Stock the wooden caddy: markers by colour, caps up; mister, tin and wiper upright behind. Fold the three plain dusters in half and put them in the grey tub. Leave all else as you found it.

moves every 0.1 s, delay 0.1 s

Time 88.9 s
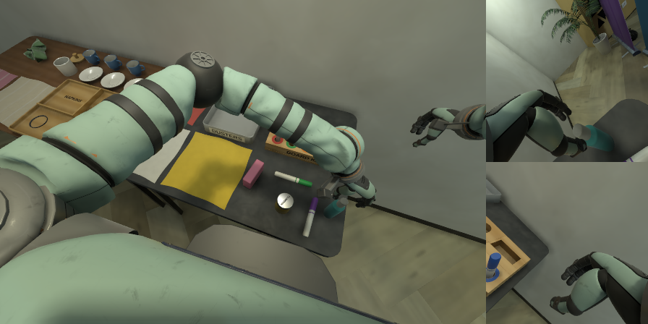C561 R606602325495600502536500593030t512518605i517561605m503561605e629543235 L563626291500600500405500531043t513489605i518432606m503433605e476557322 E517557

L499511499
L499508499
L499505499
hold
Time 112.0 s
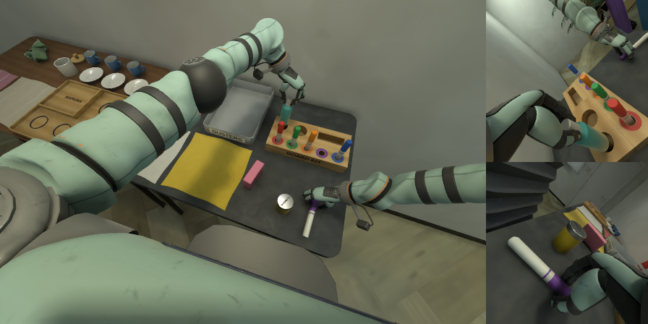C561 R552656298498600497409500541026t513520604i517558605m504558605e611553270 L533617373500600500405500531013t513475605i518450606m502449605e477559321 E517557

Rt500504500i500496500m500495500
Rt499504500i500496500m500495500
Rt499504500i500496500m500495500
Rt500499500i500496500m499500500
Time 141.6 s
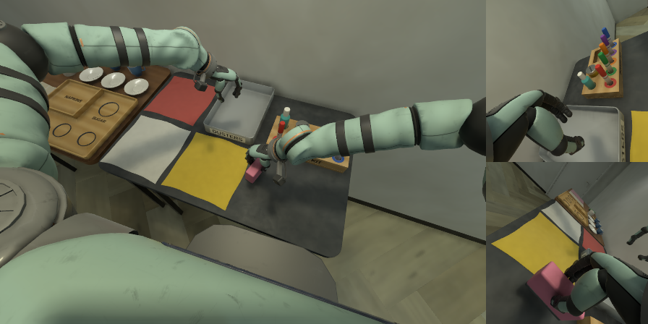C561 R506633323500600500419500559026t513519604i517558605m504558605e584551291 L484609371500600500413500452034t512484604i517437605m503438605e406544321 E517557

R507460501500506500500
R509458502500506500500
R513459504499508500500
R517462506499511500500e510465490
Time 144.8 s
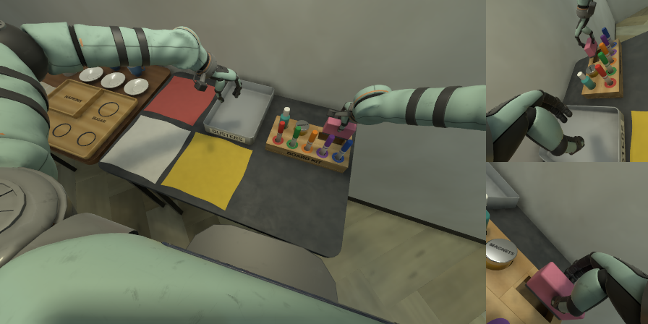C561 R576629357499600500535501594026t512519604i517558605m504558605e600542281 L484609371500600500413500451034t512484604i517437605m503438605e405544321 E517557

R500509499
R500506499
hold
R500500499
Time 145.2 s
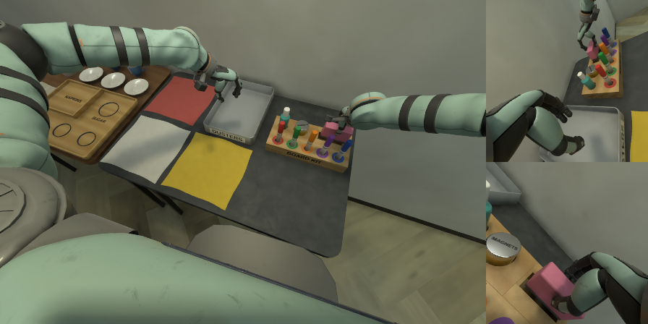C561 R576633357499600500535501594026t512519604i517558605m504558605e599546282 L484609371500600500413500451034t512484604i517437605m503438605e405544321 E517557

hold
hold
R501501499
R501505499
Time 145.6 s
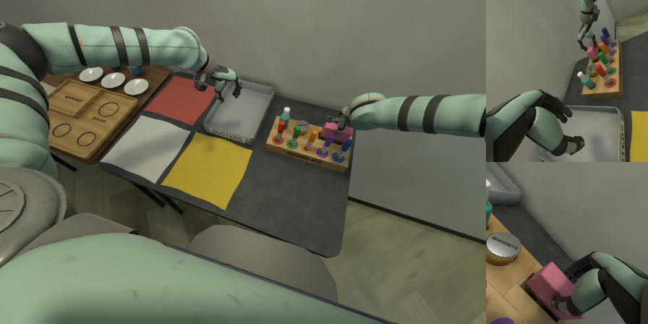C561 R576633357499600500535500594026t512519604i517558605m504558605e599546282 L484609371500600500413500451034t512484604i517437605m503438605e405544321 E517557

R500507499
R500509498
R500510498t502518495
R500509499
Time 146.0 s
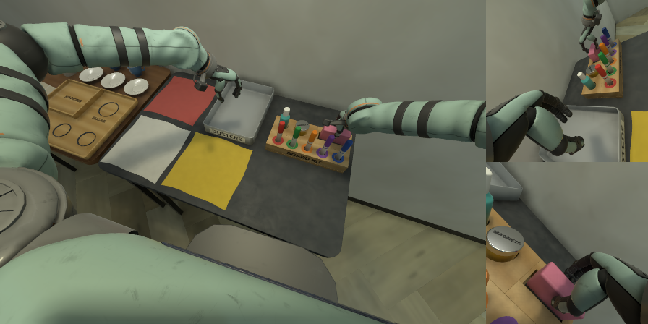C561 R576638357499600500535500594026t512519604i517558605m504558605e599549282 L484609371500600500413500451034t512484604i517437605m503438605e405544321 E517557

R500509499
R500509498
R500507498
R500505499
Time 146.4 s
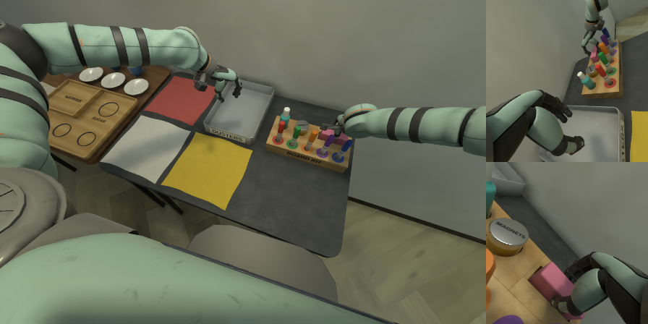C561 R576642357499600500535500594026t512519604i517558605m504558605e598553283 L484609371500600500413500452034t512484604i517437605m503438605e405544321 E517557

R500502499
hold
R500499498
hold
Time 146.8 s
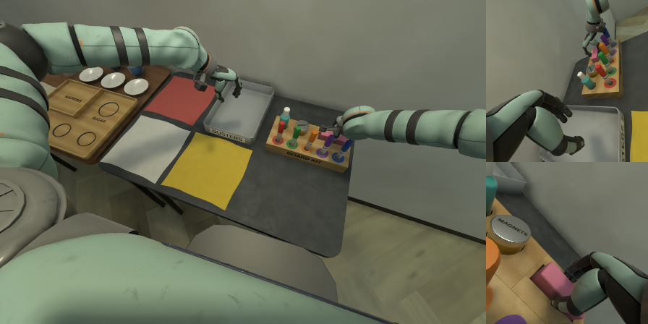C561 R576644357499600500535500594026t512519604i517558605m504558605e597554283 L484609371500600500413500451034t512484604i517437605m503438605e405544321 E517557

Rt501513497i500492498m500494498
Rt500505499i500497499m500498499
Rt500499500i500501500m500501500
Rt500499500i500501500
Rt500499500i500502500m500502500
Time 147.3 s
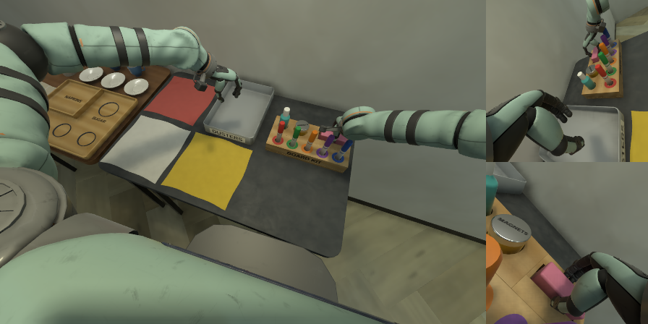C561 R576644357499600500535500594027t512518604i518558605m503558605e597555283 L484609371500600500413500451034t512484604i517437605m503438605e405544321 E517557

Rt500498500i500502500m500503500
Rt500495500i500506500m500507500
Rt500495500i500506500m500507500
hold
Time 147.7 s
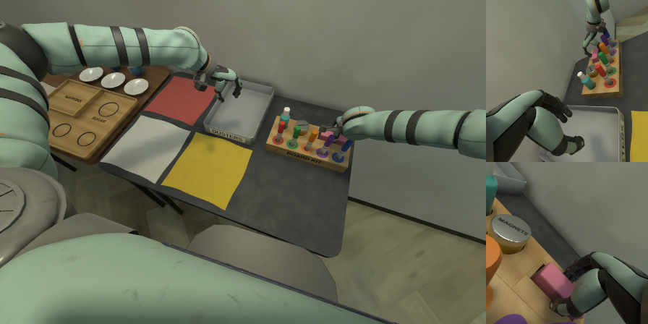C561 R576644357499600500535500594036t512514604i518563605m503564606e597555283 L484609371500600500413500452034t512484604i517437605m503438605e405544321 E517557

hold
hold
hold
R500491499t500498500i500503500m500502499e498493502 L503499495500502500500t501503500i501497500m500496500
R500483499t500497500 L506500490500503500500t501508500i501492500m500492500
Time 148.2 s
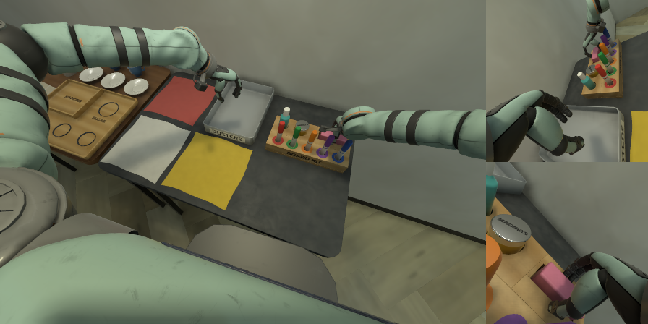C561 R576643357499600500535500594042t512512604i518566605m503567606e597555283 L484609371500600500412500452034t512484604i517437605m503437605e405544321 E517557

R501476498i500503500m500502500 L507500486501504500500i500493500
R500470498 L508501483501506500500
R500464499 L511501480501507500500
R500459499 L513501478501508500500
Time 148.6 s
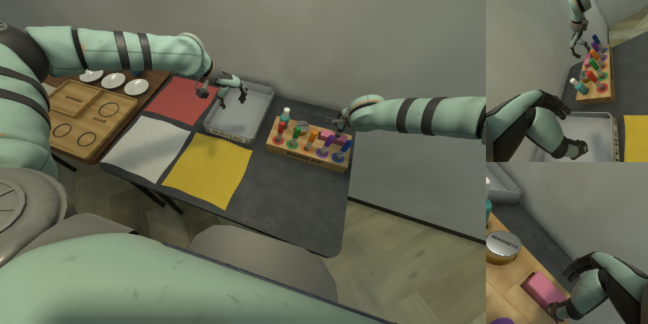C561 R576632357500600500535500594047t512509604i518569605m503570605e599547282 L488611365500600501409501459049t513492604i518430605m503430605e405544321 E517557

R499456497500499499500e503468496 L514502475501509500500
R498457496500497498500 L515503472501510500500
R495470493501492497500 L515503471501510500500
R492484489502487495500 L516502470501510499500
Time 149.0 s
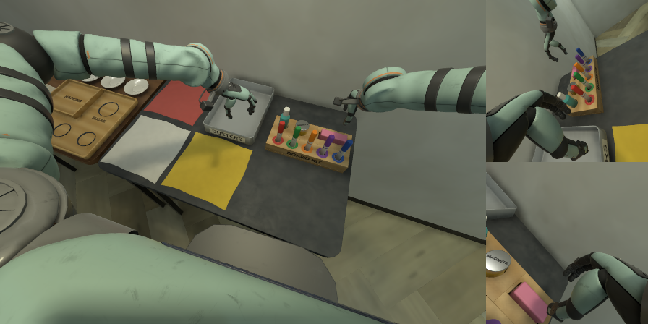C561 R575614357502600501531498595047t512509604i518569605m503570605e602534279 L494612354500600503404501472050t513492604i517430605m503430605e406545322 E517557

R491494488502485494500 L517502470501511499500
R491498488502484494500 L517503471502511500500
R491500488502484494500 L516503471502511500500
R491500487502485495500 L516503471501510500500
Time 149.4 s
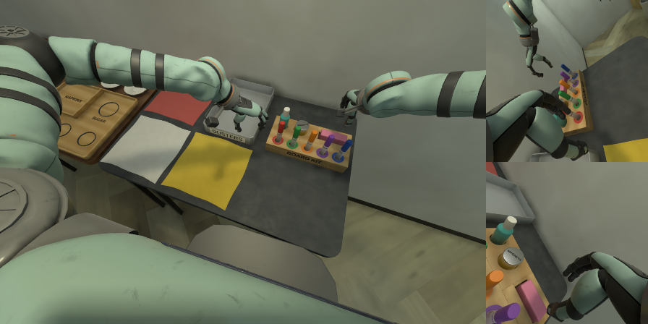C561 R572612353509599505511494599047t512509604i518569605m503570605e605531276 L501613343501600505401502486050t513492604i517430605m503430605e409547323 E517557

R490499487502485495500 L516503470501510500500e514503506
R491499488503485494500 L516503471501511500500
R491499488503485494500 L516503471501511499500
R491499488502485494500 L516503470501510499500
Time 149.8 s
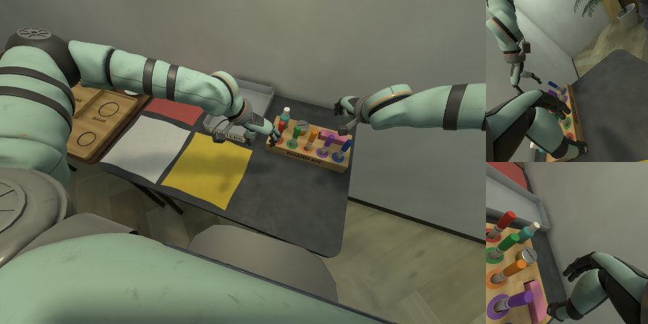C561 R568612347517598513484489598047t512509604i518569605m503570605e607531274 L509616329503600507400502505050t513492604i517430605m503430605e414549325 E517557

R491499488502485494500 L515503470501510500500
R491499487503485495500e503498496 L515503471501511500500
R491500487503484495500 L516502472502511500500
R491499488502484494500 L516503471502510500500
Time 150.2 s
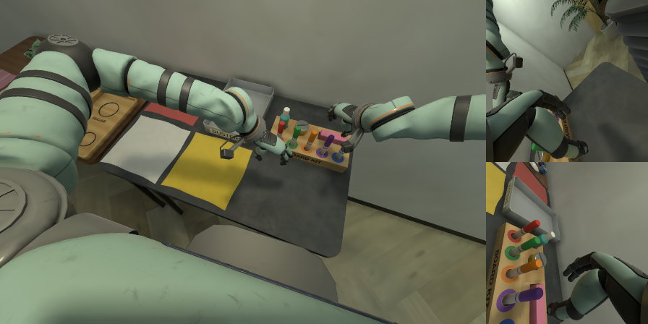C561 R564613343522595522460488591047t512509604i518569605m503570605e609531272 L516618316504600509402502521050t513492604i517430605m503430605e421553328 E517557

R491499488502485494500 L515503472501510499500
R491499488503485494500 L513502474501509499500
R491499488503485495500 L512502476501508500500
R491499488502485495500 L511502477501508500500
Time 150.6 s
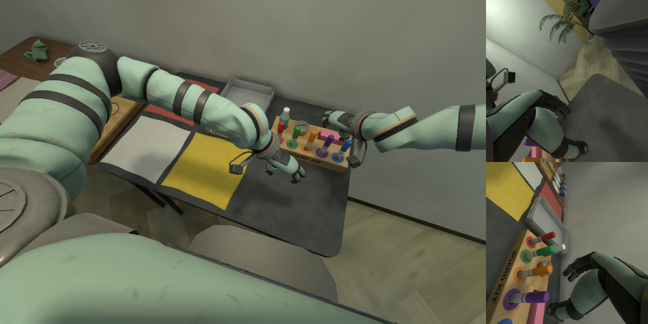C561 R560613338524592531439489579047t512509604i518569605m503570605e611531270 L522620305506599510406502535050t513492604i517430605m503430605e430557329 E517557

R492499489502486495500 L511502480501508500500
R493499490502488495500 L510501482501507500500
R493499491501490496500 L508501483500506499500
R494499492501491496500 L506501485500505499500
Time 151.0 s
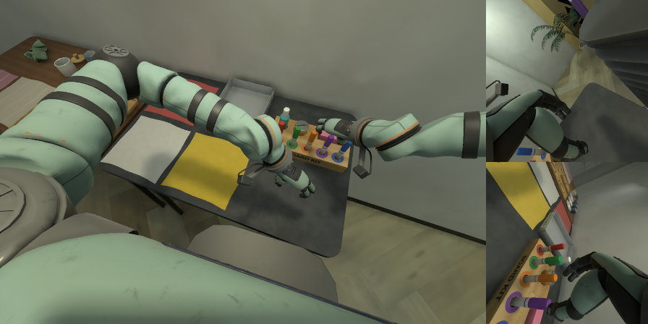C560 R557613334524589539424492564047t512509604i518569605m503570605e612530269 L527621297507599511411501545050t513492604i517430605m503430605e438559330 E517557

R495499493502492497500 L505500487501504500500
R495499494501493498500 L505500489501504500500
R496499495501494498500 L504500490500503500500
R497499496501496498500 L503500492500502500500
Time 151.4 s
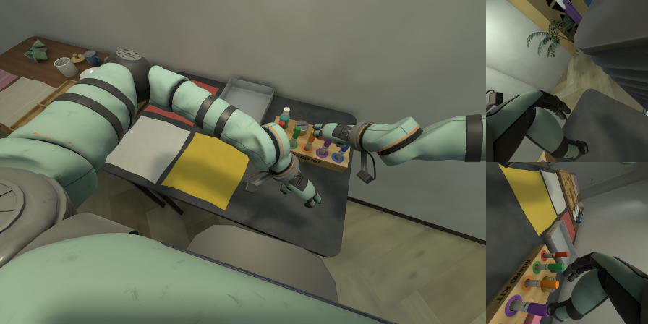C560 R555613332523587544416495555047t512509604i518569605m503570605e612529268 L530622292508599511414501551050t513492604i517430605m503430605e442560330 E517557

R498499497500498499500 L502500495
L500499498500501500500
hold
hold
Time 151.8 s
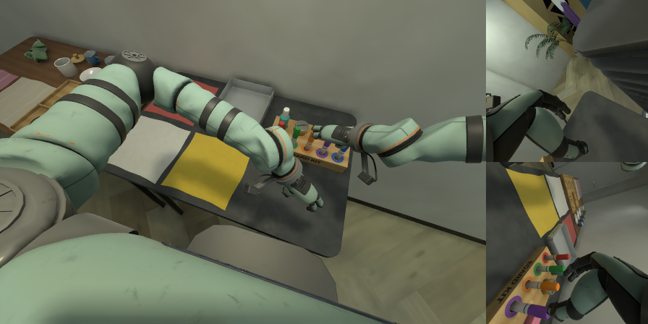C560 R554613331523587545415495552047t512509604i518569605m503570605e612529268 L531622290508599511415501552050t513492604i517430605m503430605e444561330 E517557

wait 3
R498498500 L498499500
hold
L499499499
hold
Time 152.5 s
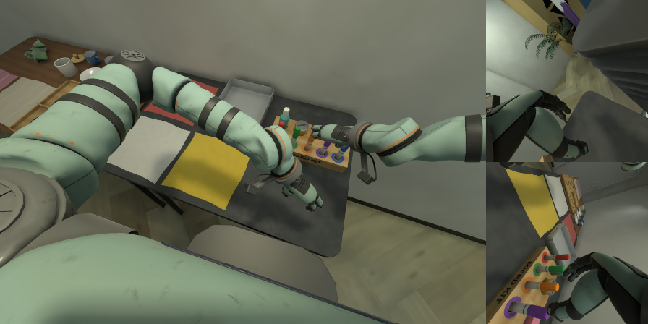C560 R554613331523587544415495552047t512509604i518569605m503570605e612529268 L530622291508599511415501552050t513492604i517430605m503430605e444561330 E517557

hold
B500504500
B500515500
B499530500
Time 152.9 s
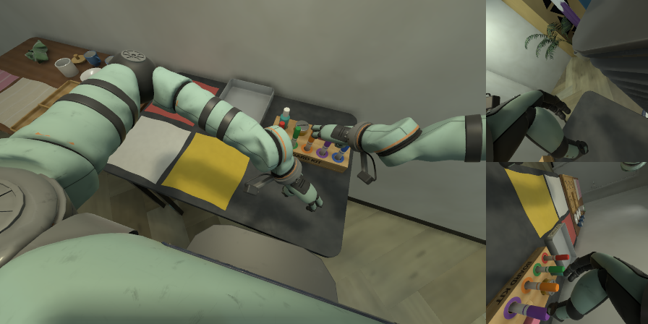C560 R553613331522587545415495552047t512509604i518569605m503570605e611529269 L530622291508599511415501552050t513492604i517430605m503430605e443561330 E517557

R493498501 B499543500
B499551500
B499554500
B499551501
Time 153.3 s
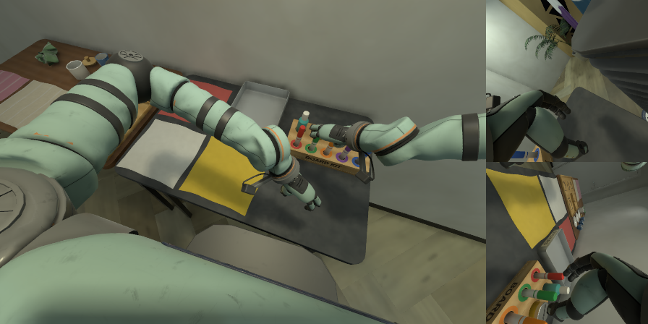C560 R553613331523587544415496552047t512509604i518569605m503570605e614529268 L529622291508599511415501552050t513492604i517430605m503430605e446561329 E517557

B499543501
B499531500
B500516500
B500510504
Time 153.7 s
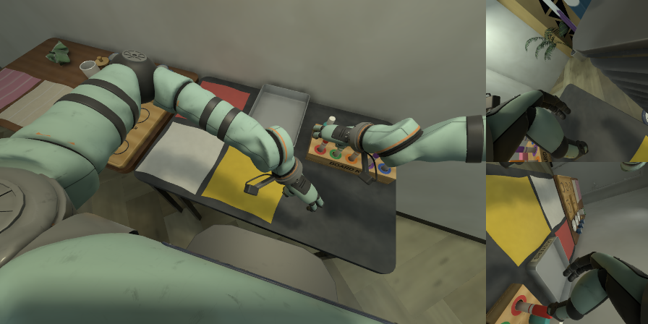C561 R555613331523587544415496552047t512509604i518569605m503570605e615529267 L532622290509599511415502552050t513492604i517430605m503430605e448561329 E517557

B500518514
B500533525
B499545534
B499550538
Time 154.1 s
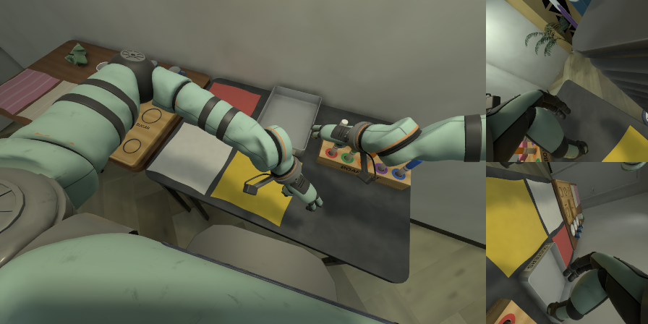C560 R552613332521587545415494552047t512509604i518569605m503570605e606529270 L528622291507599512415500552050t513492604i517430605m503430605e439561331 E517557

B499548536
B500540530
B500527520
hold
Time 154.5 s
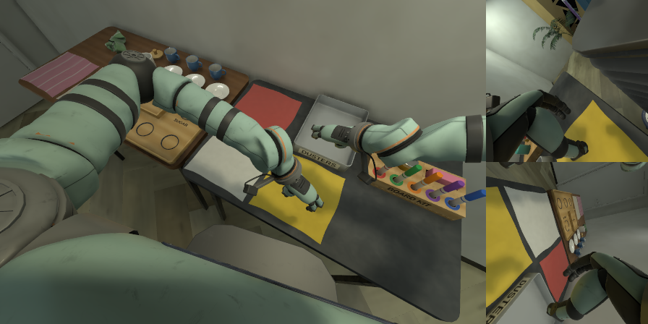C561 R555613330524587544415497552047t512509604i518569605m503570605e616529266 L532622290509599511415502552050t513492604i517430605m503430605e448561328 E517557

hold
hold
hold
hold
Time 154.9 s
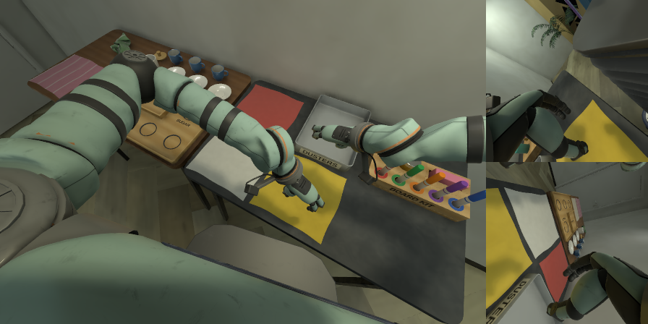C560 R554613331522587545415495552047t512509604i518569605m503570605e610529269 L530622291508599511415500552050t513492604i517430605m503430605e443561330 E517557

hold
hold
hold
hold
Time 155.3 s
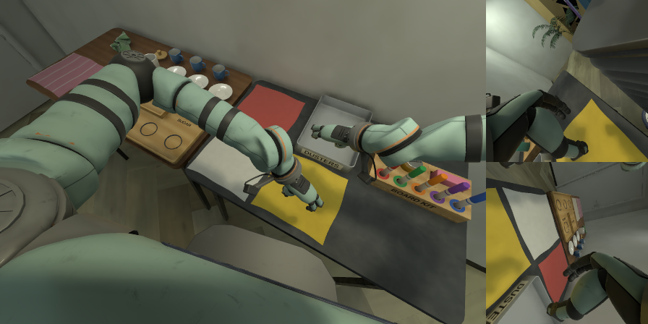C561 R554613331523587544415496552047t512509604i518569605m503570605e613529268 L531622290508599511415501552050t513492604i517430605m503430605e445561329 E517557

hold
E497498
E480490
E455477
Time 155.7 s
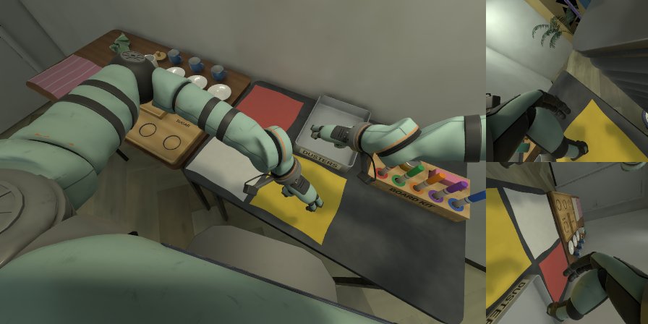C560 R553613331522587545414495552047t512509604i518569605m503570605e611529269 L530622291508599511414501552050t513492604i517430605m503430605e443561329 E517557

E436468
E437468
E458479
hold
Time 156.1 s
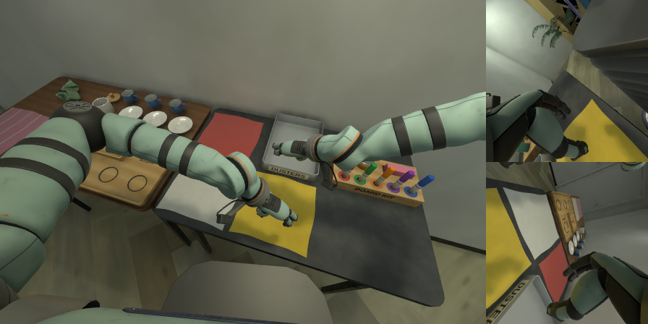C554 R530615340512587548405495532047t512509604i518569605m503570605e601531291 L516624295505599513405501532050t513492604i517430605m503430605e424563314 E504551

hold
hold
hold
hold
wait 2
